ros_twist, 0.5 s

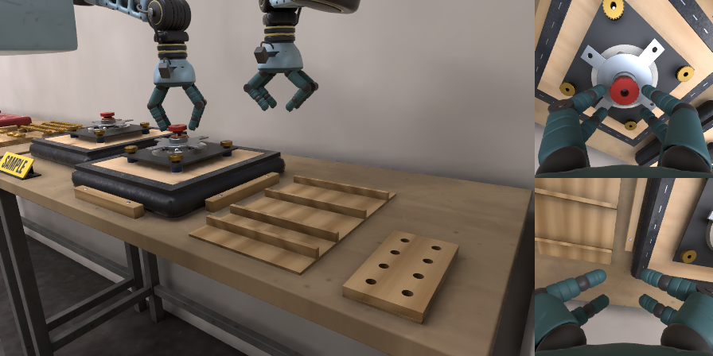R 464 -217 149, 0 0 -100, -18 98 0, 38, tips 19 -27 112, 19 27 111, -19 27 111, -19 -27 111. L 369 -12 126, -1 0 -100, -60 80 0, 45, tips 19 31 131, 19 -31 131, -19 -31 131, -19 31 131. Base. Camera -182 -669 255, 76 58 -30, 60 -80 -3

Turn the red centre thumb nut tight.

right_twist: {linear: {x: 0.000, y: 0.001, z: 0.000}, angular: {x: 0.00, y: 0.00, z: 0.00}}
right_gripper: {position: 0.038}
right_thumb: {thumb_x: 0.000, thumb_y: 0.000, thumb_z: 0.000}
right_index: {index_x: 0.000, index_y: 0.000, index_z: 0.000}
right_middle: {middle_x: 0.000, middle_y: 0.000, middle_z: 0.000}
right_ring: {ring_x: 0.000, ring_y: 0.000, ring_z: 0.000}
left_twist: {linear: {x: -0.038, y: 0.010, z: 0.001}, angular: {x: 0.01, y: 0.00, z: 2.20}}
left_gripper: {position: 0.045}
left_thumb: {thumb_x: 0.000, thumb_y: 0.000, thumb_z: 0.000}
left_index: {index_x: 0.000, index_y: 0.000, index_z: 0.000}
left_middle: {middle_x: 0.000, middle_y: 0.000, middle_z: 0.000}
left_ring: {ring_x: 0.000, ring_y: -0.002, ring_z: 0.001}
cmd_vel: {linear: {x: 0.000, y: 0.000}, angular: {z: 0.000}}
